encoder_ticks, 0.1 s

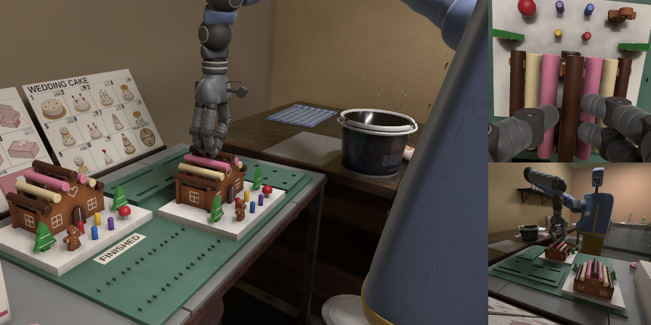R joints 118 31 -116 117 -69 17 72, 674 -110 171, -1 2 -100, -20 98 2, 19, tips 0 -22 177, 15 20 178, -15 19 178. Torso joints 620. Camera 13 620 503, 57 -74 -36, -78 -62 4
3396,2402,726,3375,1267,2242,2863,19,0,-22,177,15,20,178,-15,19,178,620

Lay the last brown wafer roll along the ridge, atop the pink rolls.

3407,2403,734,3373,1257,2257,2862,24,0,-24,177,15,23,178,-15,22,178,621
